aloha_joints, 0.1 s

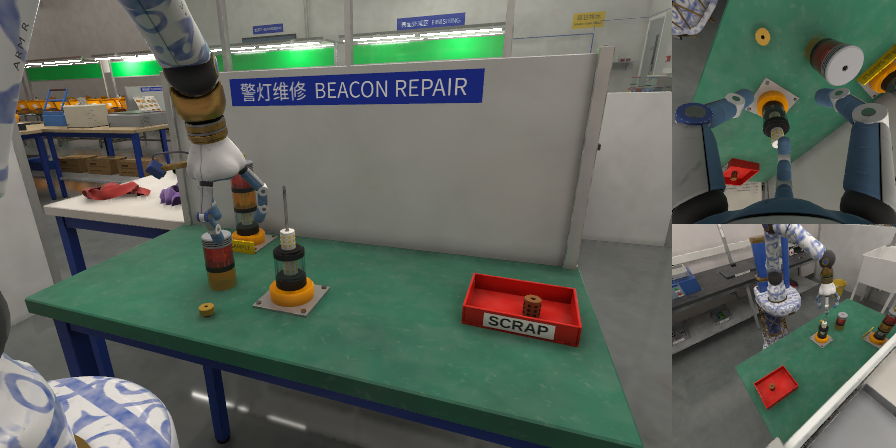R joints 29 18 55 112 -22 48 20, 483 137 167, 20 6 -98, 93 29 20, 78, tips 0 -46 146, 41 24 146, -40 23 146. Torso joints 478. Base. Camera 18 -374 389, 80 51 -33, 53 -85 -3
[0.498, 0.317, 0.959, 1.952, -0.391, 0.831, 0.345, 0.55, 0.000, -0.046, 0.146, 0.041, 0.024, 0.146, -0.040, 0.023, 0.146, 0.478, 0.000, 0.000, 0.000]

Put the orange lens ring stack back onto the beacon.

[0.266, 0.507, 0.903, 1.718, -0.475, 1.037, 0.402, 0.55, 0.000, -0.047, 0.146, 0.041, 0.024, 0.146, -0.041, 0.024, 0.146, 0.478, 0.000, 0.000, 0.000]
